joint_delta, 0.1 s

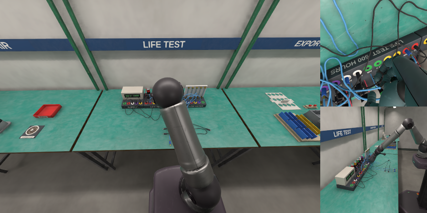R joints -29 45 -19 92 -31 10 -69, 678 66 140, 69 -61 -38, 12 62 -77, 12, tips 17 28 106, 17 66 108, 6 44 74, -10 40 66, -21 39 59. Torso joints 699. Base. Camera 22 153 783, 67 -2 -74, -3 -100 0

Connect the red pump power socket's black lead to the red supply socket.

R626536602440482696341501t500500500i499499500m500500500r500500500l501500500 B500500500
